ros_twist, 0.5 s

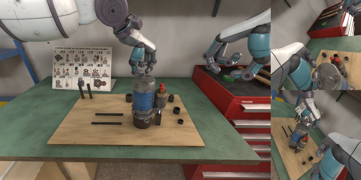R 569 -240 298, 0 0 -100, 85 53 0, 12, tips 24 36 134, 26 81 136, 9 54 93. L 701 -20 242, 0 0 -100, -72 69 0, 4, tips 25 -40 133, 27 -76 136, 9 -54 92. Base. Camera 257 2 435, 86 2 -52, 2 -100 0

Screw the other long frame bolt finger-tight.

right_twist: {linear: {x: 0.000, y: 0.000, z: 0.000}, angular: {x: 0.00, y: 0.00, z: 0.00}}
right_gripper: {position: 0.012}
right_thumb: {thumb_x: 0.000, thumb_y: 0.000, thumb_z: 0.000}
right_index: {index_x: 0.000, index_y: 0.000, index_z: 0.000}
right_middle: {middle_x: 0.000, middle_y: 0.000, middle_z: 0.000}
left_twist: {linear: {x: -0.028, y: 0.047, z: 0.085}, angular: {x: 0.00, y: 0.02, z: 0.00}}
left_gripper: {position: 0.031}
left_thumb: {thumb_x: -0.002, thumb_y: 0.037, thumb_z: 0.008}
left_index: {index_x: -0.006, index_y: -0.035, index_z: 0.006}
left_middle: {middle_x: 0.000, middle_y: -0.002, middle_z: 0.002}
cmd_vel: {linear: {x: 0.000, y: 0.000}, angular: {z: 0.000}}
